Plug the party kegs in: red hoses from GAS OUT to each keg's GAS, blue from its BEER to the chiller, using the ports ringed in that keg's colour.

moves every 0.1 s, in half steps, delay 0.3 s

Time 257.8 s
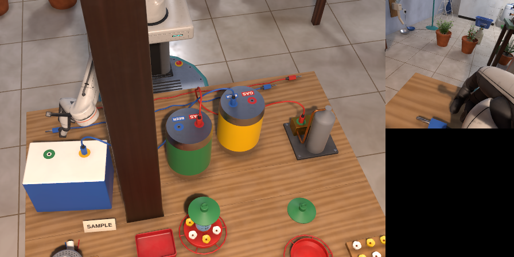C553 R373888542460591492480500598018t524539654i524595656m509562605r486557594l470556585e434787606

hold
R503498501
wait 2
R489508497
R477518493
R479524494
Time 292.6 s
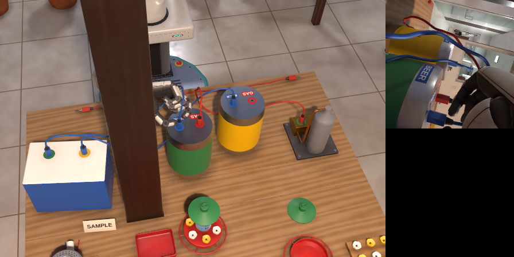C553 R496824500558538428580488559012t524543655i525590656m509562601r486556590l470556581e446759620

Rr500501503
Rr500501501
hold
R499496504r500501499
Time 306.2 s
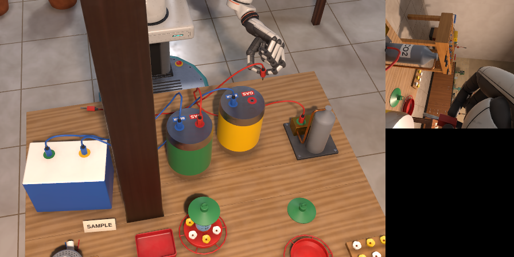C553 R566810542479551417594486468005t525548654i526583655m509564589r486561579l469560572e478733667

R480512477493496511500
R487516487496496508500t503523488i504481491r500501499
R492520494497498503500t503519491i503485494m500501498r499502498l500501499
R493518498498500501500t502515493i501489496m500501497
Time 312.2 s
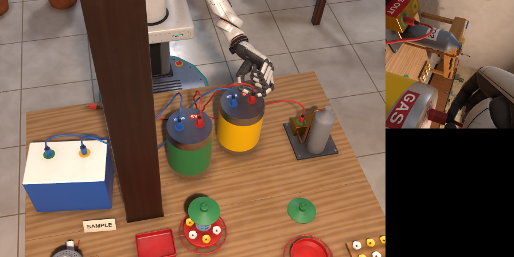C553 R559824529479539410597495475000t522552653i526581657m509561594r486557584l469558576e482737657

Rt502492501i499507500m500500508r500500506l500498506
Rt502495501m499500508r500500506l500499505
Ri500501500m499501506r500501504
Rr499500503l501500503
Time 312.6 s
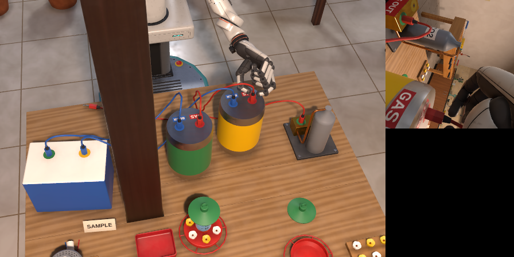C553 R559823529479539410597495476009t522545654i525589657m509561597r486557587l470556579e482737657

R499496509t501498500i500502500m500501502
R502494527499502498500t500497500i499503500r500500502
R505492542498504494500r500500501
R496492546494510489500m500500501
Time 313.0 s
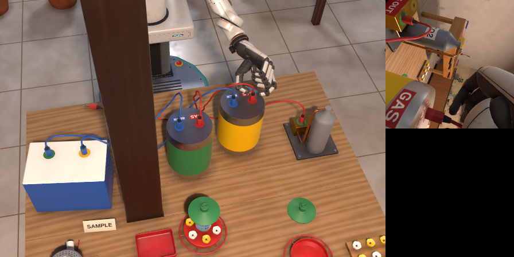C553 R559823530479539410597495476014t524542654i525592657m509562604r486557592l470555584e482737657

R482496542493520485500
R464500533491526480500
R451502524488532476500
R442504517486536475500
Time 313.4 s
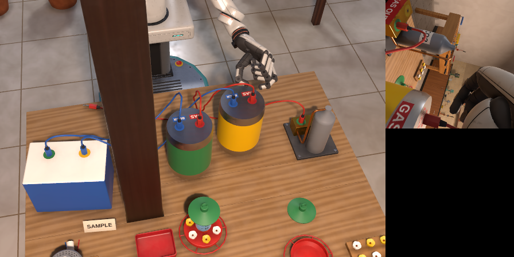C553 R558822538477538410595488470018t524539654i524594657m509562605r486557594l470555585e481735661

R437506512485536473500
R430508512484536471500
R428508513483538472500
R427510515481538473500
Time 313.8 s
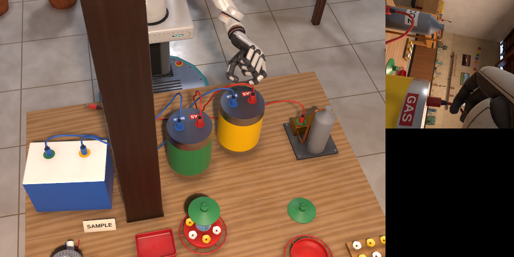C553 R547823543463536414581468451018t524539654i524595657m509562606r486557594l470555585e483735663

R425512516481538475500
R424514518479536475500
R425516520479536475500
R423520523479538475500
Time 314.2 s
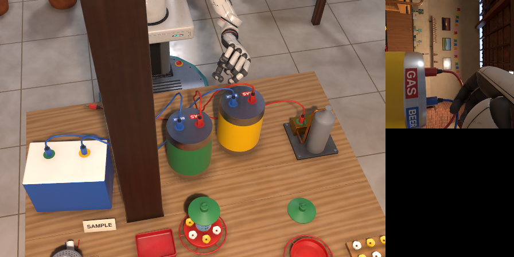C553 R531825547450536421556445439018t524539654i524595657m509562606r486557594l470555585e487737661

R422520525479538473500
R424522525479538473500
R423524523479538475500
R423524523478538478500
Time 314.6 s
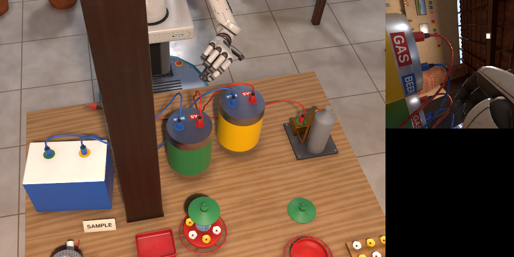C553 R514829552438537431526427437018t524539654i524595657m509562606r486557594l470555585e493741657

R423526523477538476500
R425526520477538476500
R424526518477538476500
R426526518477538476500
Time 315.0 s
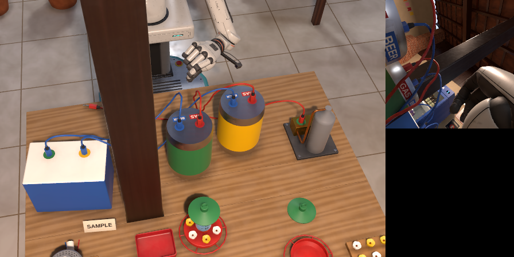C553 R497834558429540442495415447018t524539654i524595657m509562606r486557594l470555585e498747652

R423526516475540474500
R427524513476538476500
R428524513477538476500
R427526513477540476500
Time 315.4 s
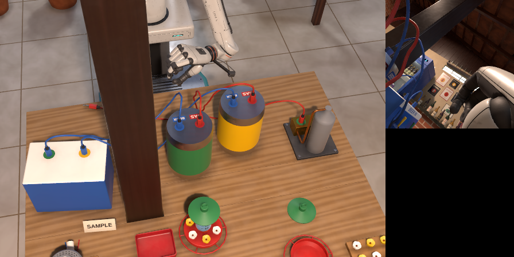C553 R481840562423546455466412468018t524539654i524595657m509562606r486557594l470555585e499751645

R426526511476540476500
R428526511476540478500
R430526510478542478500
R430526510478542478500
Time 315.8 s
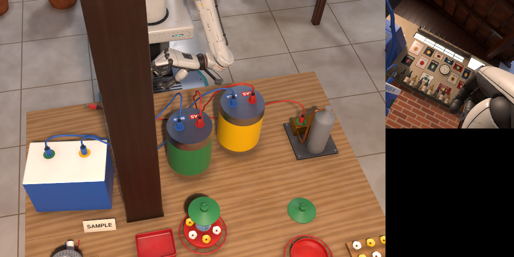C553 R465847566421553469445417498018t524539654i524595657m509562606r486557594l470555585e497755637

R430524512478542478500
R432526511478542478500
R434526511478542478500
R434528511479544480500
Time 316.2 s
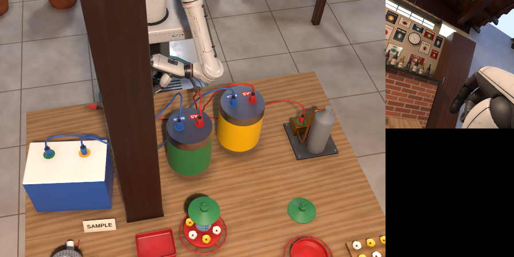C553 R450854569423562483436429531018t524539654i524595657m509562606r486557594l470555585e490757630

R436528510479544480500
R438528510478544478500
R440526509476544478500
R443526506476542478500
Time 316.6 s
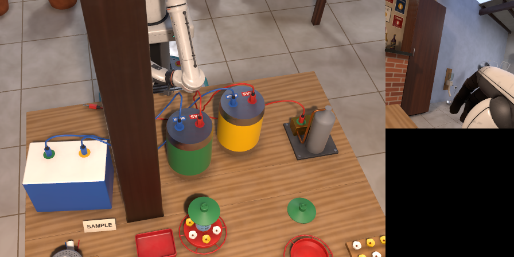C553 R436861571430571496443447563018t524539654i524595657m509562606r486557594l470555585e480758624

R444528503477542480500
R444530501475542481500
R445532499475540481500
R448534496475538483500
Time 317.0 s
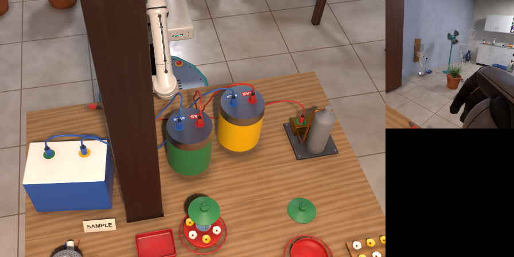C553 R424868573442581504461469587018t524539654i524595657m509562606r486557594l470555585e467759620

R450538495477534487500
R459540496480528490500
R468540498484520490500
R477540499489512493500
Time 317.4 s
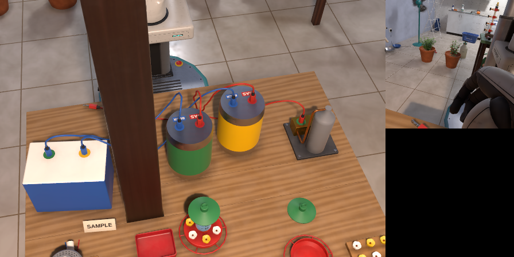C553 R411878572455589504491491599018t524539654i524595657m509562606r486557594l470555585e452761617

R484534503495506497500
R494518502497502499500
hold
hold
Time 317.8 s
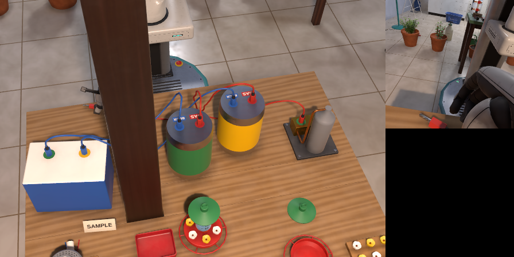C553 R406886571459591502503499600018t524539654i524595657m509562606r486557594l470555585e447764616

hold
hold
hold
hold
hold
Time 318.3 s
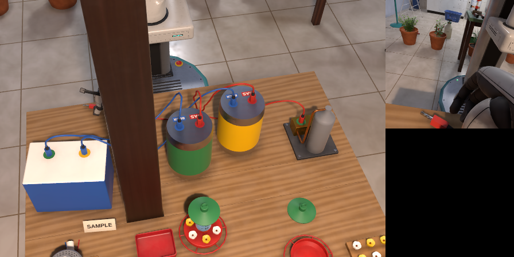C553 R406888571459591501503500600018t524539654i524595657m509562606r486557594l470555585e446765615

R489510504
R478522505500502500500
R480526504
R489522504498502501500
R495516504
R499508503
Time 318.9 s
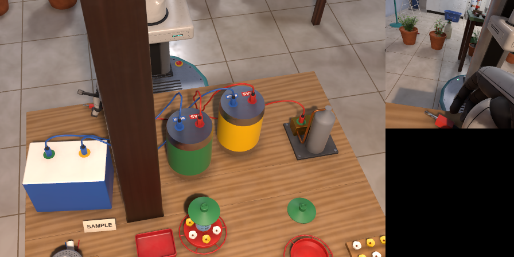C553 R403891571460591502504500600018t524539654i524595657m509562606r486557594l470555585e444766614

R500504500500500500500
Rt500504500i500498500
Rt501506500i501496500
hold
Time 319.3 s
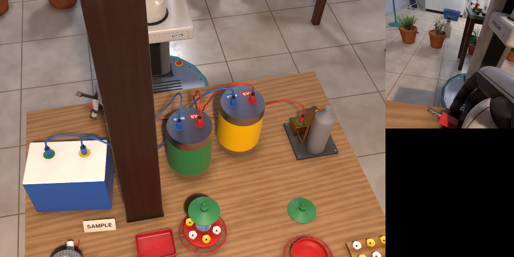C553 R402894572459591502505500600018t524539654i524594656m509562606r486557594l470555585e443768613

Ri500496501
Ri500496501
Ri500496501
Rt499502501i500496501
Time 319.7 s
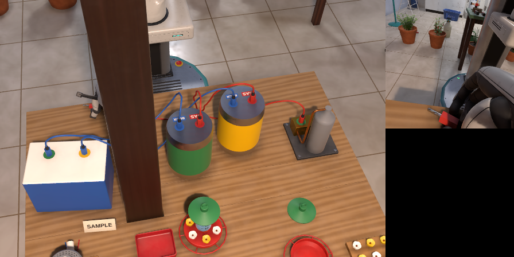C553 R402894571459591502505500600011t525544654i525591656m509562606r486557594l470555585e443769613

Rt499503501i500496501
Ri500500501
Rt500503498i501496498m500500499r500500499l500500499
Rt501513494i502487493m500500496r500500496l500501497
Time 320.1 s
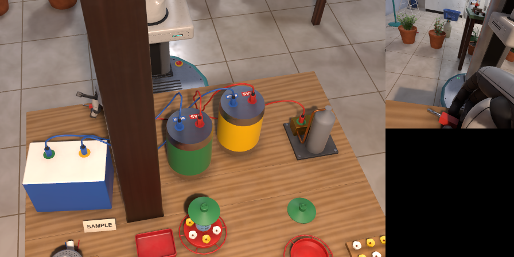C553 R402894571459591502505500600008t525545655i525587656m509562605r486557594l470555585e443768613

Rt502521489i504478488m500499495l501500496
Rt502523488i504478487m500500495r500500496l501501496
Rt503524489i505477488m500500495r500500496l501501496
Rt503524489m500500496r500501496
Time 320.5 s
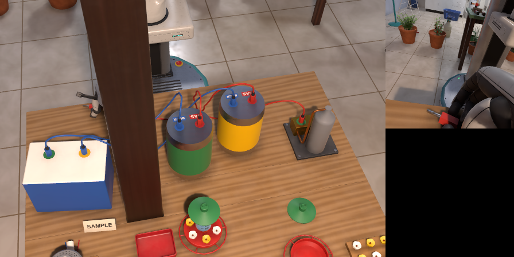C553 R402894571459591502505500600005t525547653i526585655m509562603r486557591l470556582e443769613

Rm500500496r500501496l501501497
Rm500500496r500501496l500501497
R501498504m500500496r500501496l500501497
R505478503503496501500m500500496r500501496l500501497
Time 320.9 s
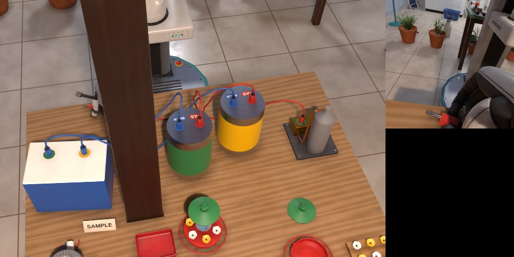C553 R402894571459591502505500600003t524548654i526583655m509562597r486558586l470557578e443768613

R509454503505492503500
R523438505509486503500t505522489i504481490m500501497r499502498l500501498
R537436509515478508500t505525487i504479488m500502498r499502498
R551436509520470510500
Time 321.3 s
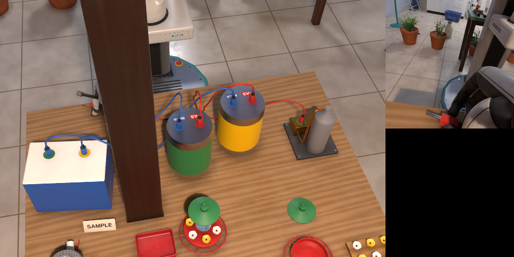C553 R402891571459591502503499600003t523548654i526583655m509562591r486559581l469559574e444767614

R562436509525464513500r500501499
R568442508528460516500t506524487
R571448506526460517500
R575450503526460517500
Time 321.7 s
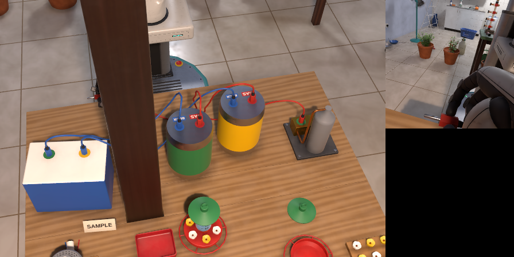C553 R411877573454589504484487598004t522549654i530583655m509564589r486560580l469559572e451761618

R579454504527458519500
R583458503525456519500t507524487
R587460501523456520500
R593462501523458520500
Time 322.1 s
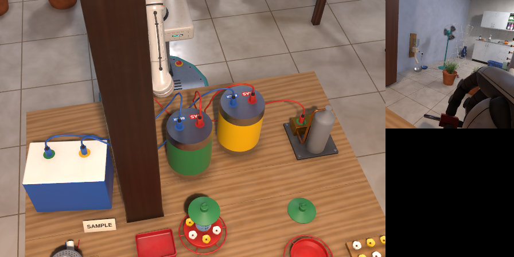C553 R426865574443582504457466584004t522549654i530583655m509564589r486561579l469559572e465757622

R595466503525458517500
R600470503525456517500t508525487
R603474507525456517500
R606478508524458515500
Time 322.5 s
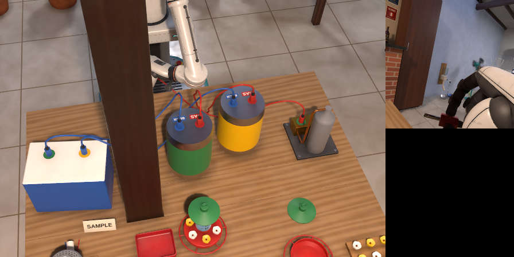C553 R448855574431572496438444554004t523548654i530583655m509564589r486561579l469559572e483755628

R606480508524458515500
R606484508524458515500
R607488507525456517500
R607492505526458517500
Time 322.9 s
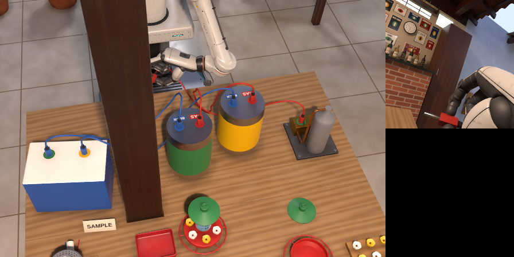C553 R467850575426566487433430526004t524548654i530583655m509564589r486561579l469559572e493755634

R609494505526458517500
R610496502526458517500t507525486
R609496498525458517500
R609498494525458519500
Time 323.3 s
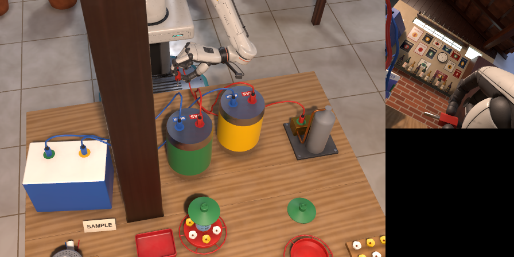C553 R491847575424560475440421490004t525548654i530583655m509564589r486561579l469559572e505757642

R609500492525460519500
R614500488526458521500
R615500484524458524500
R616500481524460524500t507526486i500479489
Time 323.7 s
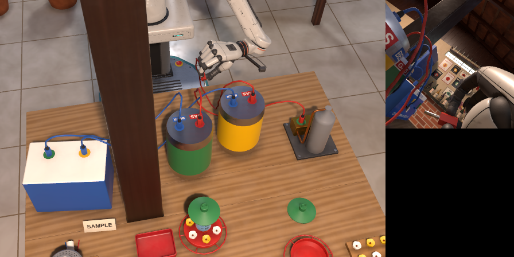C553 R515846574425555464460418458004t526548654i530583655m509564589r486561579l469559572e513760650

R615502479523460524500
R615502479521460527500
R617502479522460529500
R615502478522460529500
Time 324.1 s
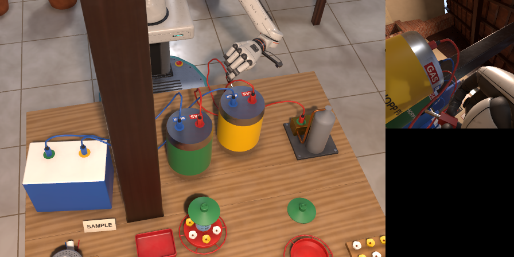C553 R541846569427549452490424436004t527548654i528583655m509564589r486561579l469559572e520764655

R612504476522460529500
R610504475522462529500
R607504474522462529500
R605504474520462529500t501525486
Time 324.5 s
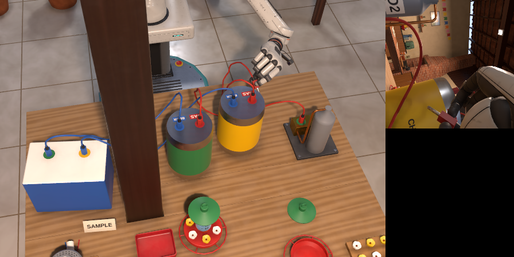C553 R566847564431542440526438426004t531548654i526583656m509564589r486561579l469559572e525769657

R603504473521460531500
R596504471522460529500
R593502470521462527500
R591502468518462524500
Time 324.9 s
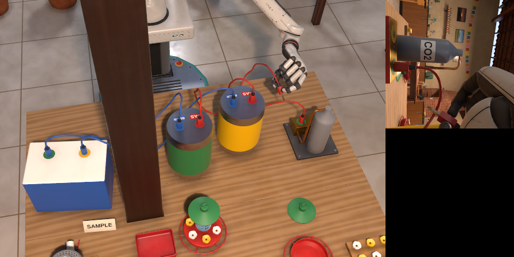C553 R590848557438536430558460429004t531549654i526583656m509564589r486561579l469559572e528774657

R589502469518460522500
R579502472516460516500
R574504474513462513500
R556510480509468508500
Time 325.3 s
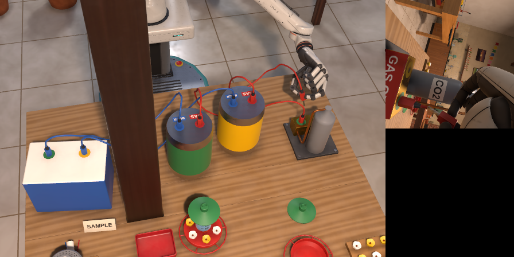C553 R612849550450534421581486443004t530549654i526583656m509564589r486561579l469559572e530779655

R539516485506476504500t500524486
R525520492504484501500
R511524496504490499500
R501514497
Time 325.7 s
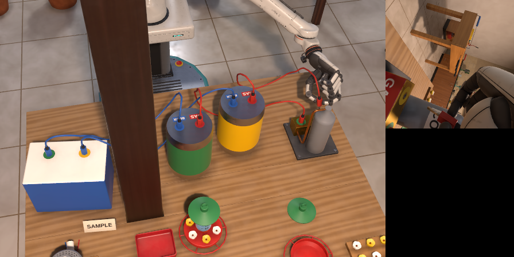C553 R627852545465536414593499462004t530549654i526583656m509564589r486561579l469559572e531783652

Rt501522488i504480489
Rt500518491i502483491m500501498r499501498l500501499
R499496503t500514493i496486492m500501497r499501497l500501498
Rt500511495i492489494m500501498r499502498
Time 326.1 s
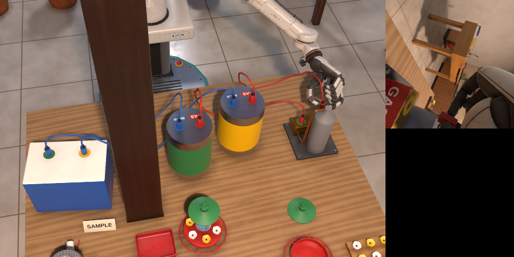C553 R630856544470537412595500468004t529549654i527584656m509564589r486561579l469559572e531786650

Ri502487494m500500501r500501500
R496496501r500500501l501499501
hold
hold
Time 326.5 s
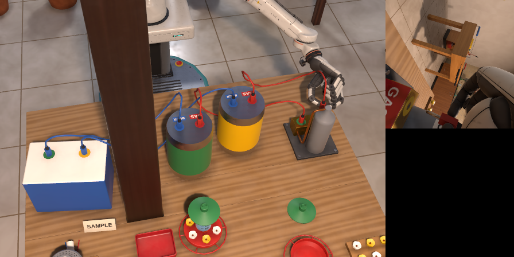C553 R630856544470538412595500468005t525548654i525584656m509565587r485562577l468561570e531786650

hold
hold
hold
hold
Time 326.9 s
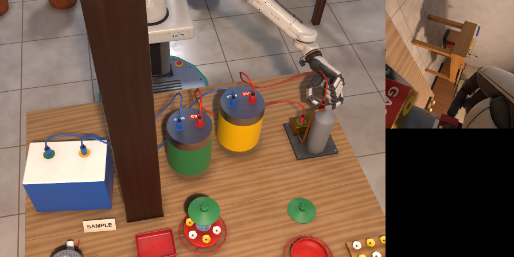C553 R630856544470538412595500468005t524548654i526584657m509565588r486561579l468560571e531785650

hold
hold
hold
R496508501
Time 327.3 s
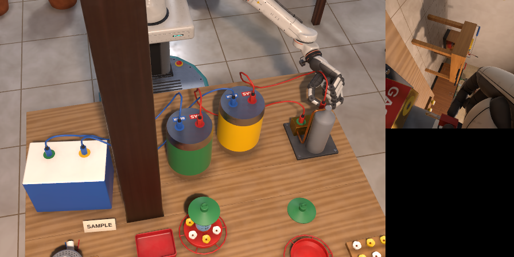C553 R630856544470538412595500468005t524548654i526584657m509565588r486561579l468560571e531785650

R496522501502500499500
R498532501503500497500
R498532501503500497500
R498524501
R499516503
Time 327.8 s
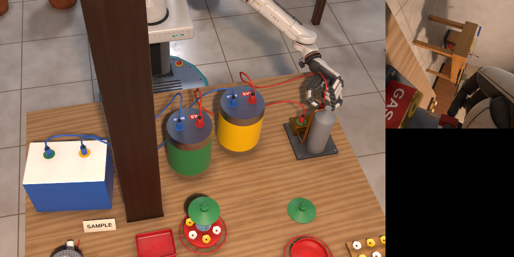C553 R630860544470539413595500468005t524548654i526584657m509565588r486561579l468560571e531787650

R497518503
R497518503
R498510501
Rt502515494i502485493m500499501r500500501l501500501
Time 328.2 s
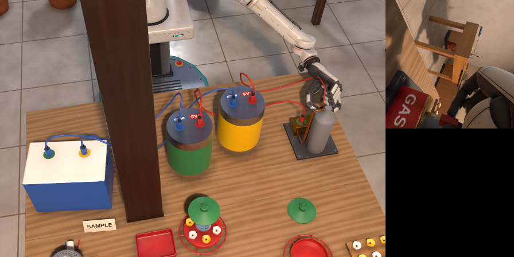C553 R630865544471540413595499468005t524548654i526584657m509565588r486561579l468560571e532790649

Rt503513495i502488494
hold
Rt503514494i502487494
R496504501t504518492i503483492
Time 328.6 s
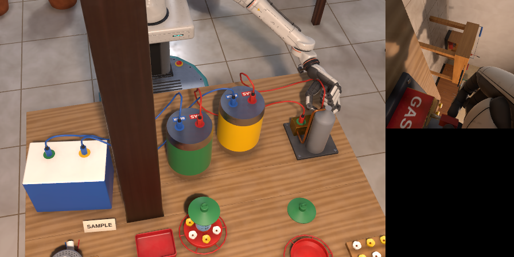C553 R630867544471540413595499468004t524548654i525583656m509564589r486561579l469560572e532792649

R496512501t504521490i504481490
R496516501t502513495i502488495
R496510501t500501499i499498499
R496498501t499498500i497500500
R496494501t500498500i499501500
